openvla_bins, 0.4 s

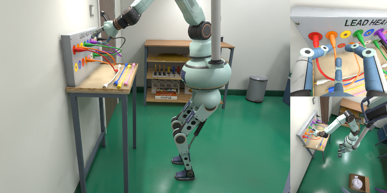R -282 -339 1279, -82 34 46, 49 0 87, 36, tips 0 -26 146, 22 13 146, -23 13 146. Base. Camera 1245, 1 -93 -36

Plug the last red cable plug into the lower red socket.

168 139 167 73 200 173 45 128 129 128 128 128 129 130 127 129 128 128 128
